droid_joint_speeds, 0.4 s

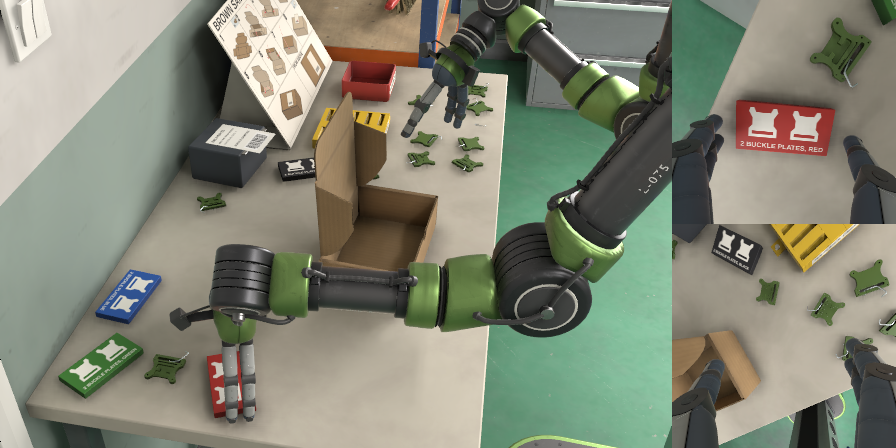R joints 33 -6 118 57 -100 98, 452 -311 130, 27 14 -95, -44 -86 -25, 126, tips 0 -75 145, 12 74 147, -12 74 147. L joints 11 20 74 37 -78 101, 629 268 26, 9 5 -100, 47 -89 -1, 126, tips 0 75 145, 12 -74 147, -12 -74 147. Torso joints 686. Base. Camera 278 985 868, 21 -77 -60, -97 -26 -1

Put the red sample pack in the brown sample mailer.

[0.00, 0.00, 0.00, 0.00, 0.00, 0.00, 0.00, 0.000, 0.000, 0.000, 0.000, 0.000, 0.000, 0.000, 0.000, 0.000, 0.00, 0.00, -0.03, 0.00, 0.02, -0.02, 0.00, 0.000, 0.000, 0.000, 0.000, 0.000, 0.000, 0.000, 0.000, 0.000, 0.000, 0.000, 0.000, 0.000]
